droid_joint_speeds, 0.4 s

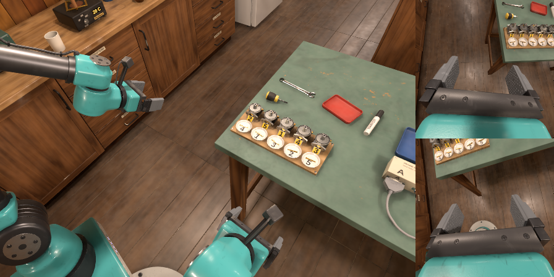R joints 6 -3 138 164 -1 -6, 452 -222 1099, 70 17 -70, 17 -98 -7, 94. L joints -3 3 125 71 -17 94, 517 294 1102, 82 4 -57, 2 -100 -4, 94. Camera 293 -331 1692, 33 50 -80, 75 -65 -9

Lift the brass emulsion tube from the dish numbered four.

[0.00, 0.00, 0.00, 0.00, 0.00, 0.00, 0.00, 0.01, 0.02, -0.03, -0.04, 0.07, 0.01, 0.00]
